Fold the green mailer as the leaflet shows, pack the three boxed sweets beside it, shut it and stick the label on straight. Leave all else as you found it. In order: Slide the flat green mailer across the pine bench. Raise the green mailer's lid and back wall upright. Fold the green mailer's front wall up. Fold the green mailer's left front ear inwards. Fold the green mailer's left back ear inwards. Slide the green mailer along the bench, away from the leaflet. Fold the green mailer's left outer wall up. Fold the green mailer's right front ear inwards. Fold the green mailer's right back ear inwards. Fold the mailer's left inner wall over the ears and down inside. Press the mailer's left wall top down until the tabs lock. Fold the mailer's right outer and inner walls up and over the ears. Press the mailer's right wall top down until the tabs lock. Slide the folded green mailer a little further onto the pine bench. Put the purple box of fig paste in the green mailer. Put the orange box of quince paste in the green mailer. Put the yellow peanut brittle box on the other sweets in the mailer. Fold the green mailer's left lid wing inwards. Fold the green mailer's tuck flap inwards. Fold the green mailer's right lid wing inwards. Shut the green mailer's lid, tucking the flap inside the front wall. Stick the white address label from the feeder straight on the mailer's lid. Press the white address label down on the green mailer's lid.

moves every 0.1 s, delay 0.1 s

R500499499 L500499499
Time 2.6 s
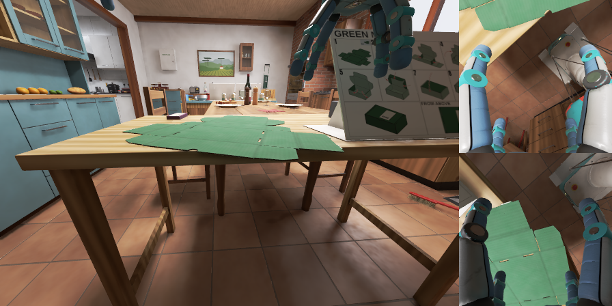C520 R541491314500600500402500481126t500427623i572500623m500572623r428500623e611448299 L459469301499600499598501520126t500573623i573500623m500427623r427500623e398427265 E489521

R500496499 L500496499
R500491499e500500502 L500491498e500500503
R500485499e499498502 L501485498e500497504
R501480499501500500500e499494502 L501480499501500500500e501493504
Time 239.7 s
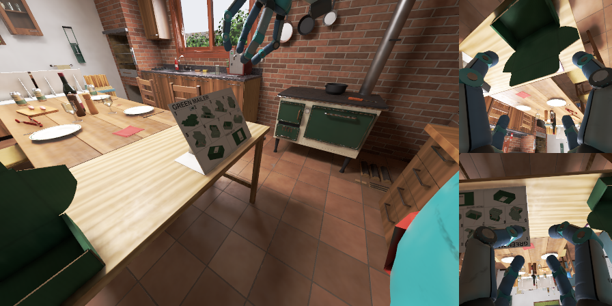C532 R506498342458588520410462480046t500470623i530500623m500530623r470500623e599466332 L386498244488588545462538416113t500564623i564500623m500437623r436500623e377470153 E462533

hold
hold
hold
hold
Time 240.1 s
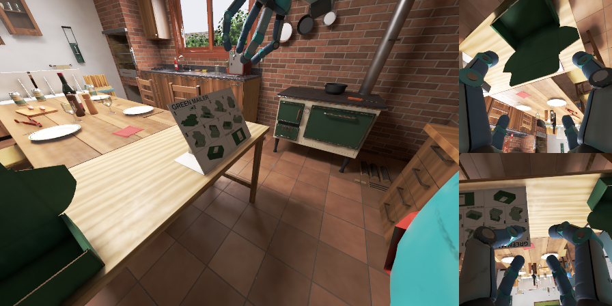C532 R506498342458588520410462480046t500470623i530500623m500530623r470500623e599466331 L386498244488589545462538416113t500564623i564500623m500437623r436500623e378470152 E462533

B501500499
B506500492
B516500480
R500500502 B526499470
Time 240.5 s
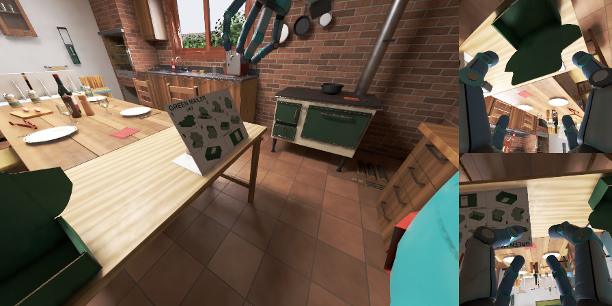C532 R506498342458588521410462480046t500470623i530500623m500530623r470500623e598466333 L386498244488588545462538416113t500564623i564500623m500437623r436500623e378470151 E462533

B534500464
L499500502 B540500455
R500499499 L499499500 B546499443
B550497437
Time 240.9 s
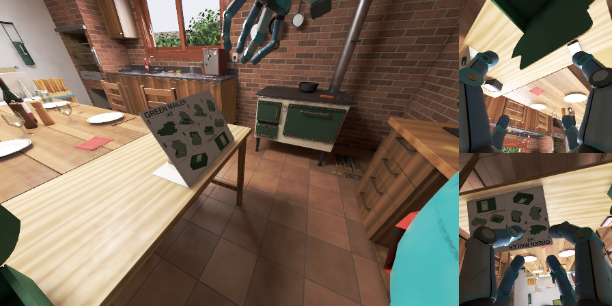C532 R506498342458588520410462480046t500470623i530500623m500530623r470500623e598466332 L386499244488588545462538416113t500564623i564500623m500437623r436500623e381470148 E462533

R501500503 L501499503 B553495432
B553495430
B553493437
B551491449
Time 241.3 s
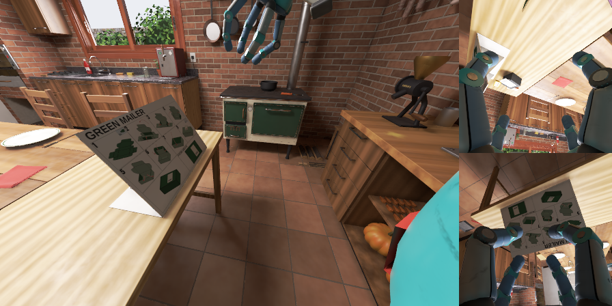C532 R506498342458588520410462480046t500470623i530500623m500530623r470500623e598466332 L386499245489588545462538416113t500564623i564500623m500437623r436500623e381470147 E462533

B547490457
B542489464
B536487475
B528486487
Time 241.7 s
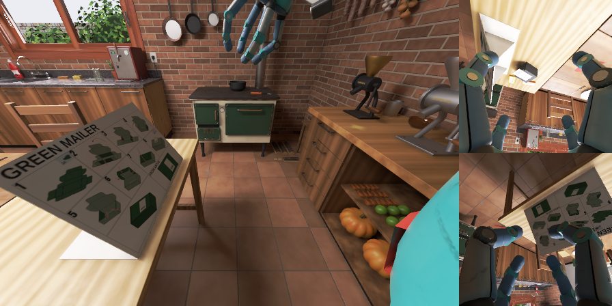C532 R506498342458588520410462480046t500470623i530500623m500530623r470500623e600466331 L386499245488589545462538416113t500564623i564500623m500437623r436500623e377470153 E462533

R500499499 L500498498 B519485498
B510484510
hold
hold
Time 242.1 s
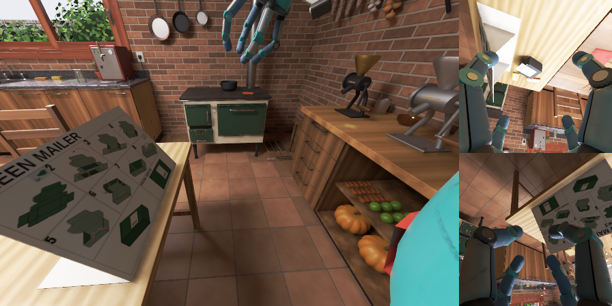C532 R506498342458588520410462480046t500470623i530500623m500530623r470500623e601466330 L386498244488589545462538415113t500564623i564500623m500437623r436500623e377470153 E462533

L502499499
R500499501
hold
hold
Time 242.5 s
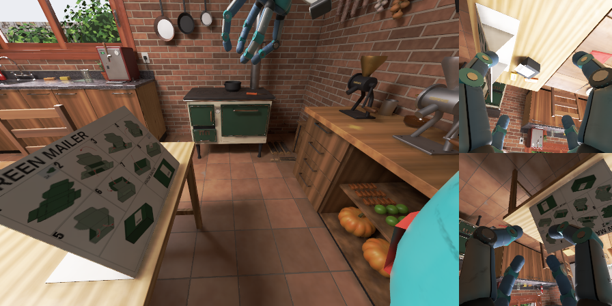C532 R506498342458588520410462480046t500470623i530500623m500530623r470500623e599466331 L386499244488589545462538416113t500564623i564500623m500437623r436500623e377470152 E462533

hold
hold
hold
B500500500
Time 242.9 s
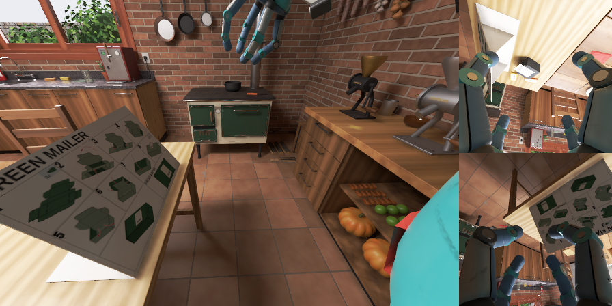C532 R506498342458588520410462480046t500470623i530500623m500530623r470500623e599466332 L386498244488588545462538416113t500564623i564500623m500437623r436500623e377470152 E462533

E510500
E530500
E558500
E588500
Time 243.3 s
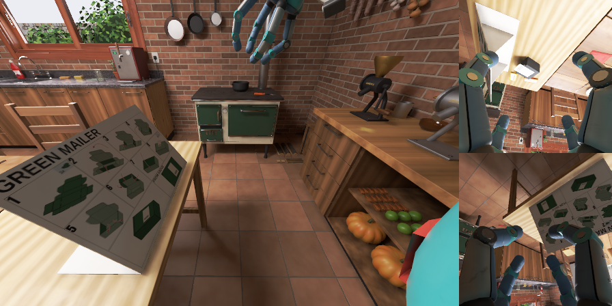C532 R518498341460588525408462490046t500470623i530500623m500530623r470500623e610466320 L389498257493588546453538420113t500564623i564500623m500437623r436500623e370470166 E468533

E615500
E637500
E653500
E662500
